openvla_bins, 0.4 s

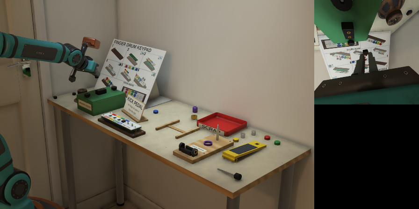R -295 -150 2066, 39 31 87, -88 -17 45, 12. Base. Camera 737, -1 -94 -35

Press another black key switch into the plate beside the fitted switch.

155 154 75 128 175 144 1 128 128 128
